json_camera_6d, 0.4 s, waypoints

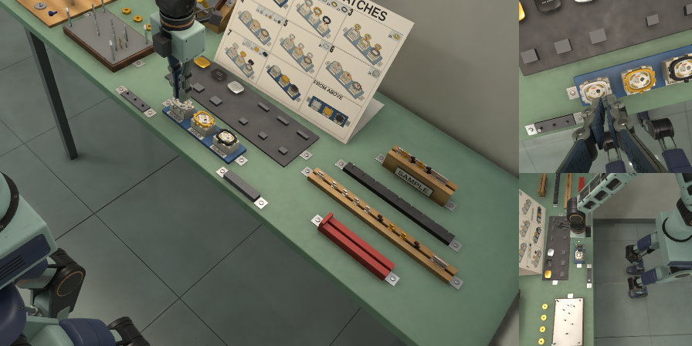R -171 -179 1022, -9 59 80, 73 58 -35, 6. Base. Camera 1616, 11 -62 -78
{"arm": {"position": [-0.171, -0.179, 1.022], "rotation": [0.673, -0.555, 0.489, 0.734, 0.583, -0.348], "gripper": 0.006}, "base": [0.000, 0.000, 0.000]}

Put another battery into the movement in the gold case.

{"arm": {"position": [-0.119, -0.145, 1.020], "rotation": [0.673, -0.568, 0.474, 0.736, 0.577, -0.354], "gripper": 0.007}, "base": [0.000, 0.000, 0.000]}
